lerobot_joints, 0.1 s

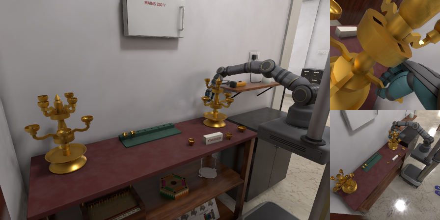R joints 13 62 34 50 9 69 -88, 597 122 161, 0 1 -100, 4 100 1, 12, tips 12 26 105, 20 50 106, 6 51 105. Torso joints 561. Base. Camera -348 1089 523, 80 -50 -32, -53 -85 1
{"j1.pos": 13.4, "j2.pos": 61.9, "j3.pos": 33.6, "j4.pos": 50.0, "j5.pos": 9.0, "j6.pos": 69.0, "j7.pos": -87.7, "grip.pos": 15, "thumb_x.pos": 12.5, "thumb_y.pos": 25.8, "thumb_z.pos": 105.2, "index_x.pos": 20.0, "index_y.pos": 50.2, "index_z.pos": 105.9, "middle_x.pos": 6.0, "middle_y.pos": 50.8, "middle_z.pos": 105.5, "t1.pos": 560.9, "forward.pos": 0.0, "left.pos": 0.0, "turn_left.pos": 0.0}

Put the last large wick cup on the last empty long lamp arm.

{"j1.pos": 13.4, "j2.pos": 61.9, "j3.pos": 33.6, "j4.pos": 50.0, "j5.pos": 9.0, "j6.pos": 69.0, "j7.pos": -87.7, "grip.pos": 20, "thumb_x.pos": 12.5, "thumb_y.pos": 24.9, "thumb_z.pos": 105.3, "index_x.pos": 19.8, "index_y.pos": 54.0, "index_z.pos": 105.9, "middle_x.pos": 5.0, "middle_y.pos": 53.5, "middle_z.pos": 105.4, "t1.pos": 560.9, "forward.pos": 0.0, "left.pos": -0.3, "turn_left.pos": 0.0}
